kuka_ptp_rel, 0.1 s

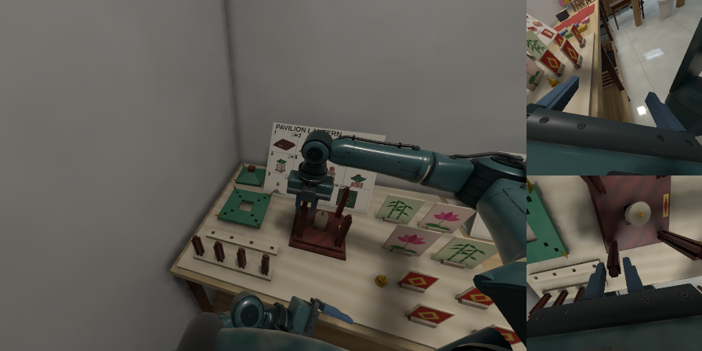R joints 76 53 -81 106 81 -90 84, 447 -237 168, 0 0 -100, -52 -86 0, 29. L joints 13 7 -65 97 73 -59 77, 163 -195 58, -44 -81 -39, -60 58 -55, 110. Torso joints 430. Base. Camera 113 -22 591, 76 -20 -62, -26 -97 0

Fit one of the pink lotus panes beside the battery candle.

R: PTP_REL {A1 1.34, A2 1.21, A3 1.23, A4 0.93, A5 1.48, A6 -1.49, A7 -2.86}
